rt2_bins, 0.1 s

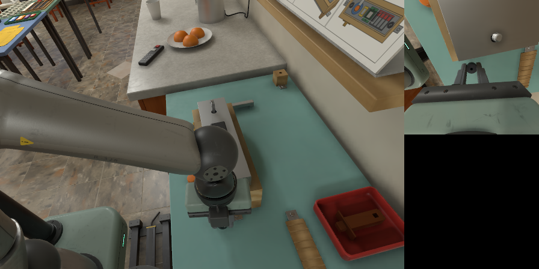R 429 35 49, 0 0 -100, 99 -13 0, 22. Camera 423 -174 524, 0 70 -71, 98 -13 -13

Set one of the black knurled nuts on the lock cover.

0 129 129 146 128 127 168 255
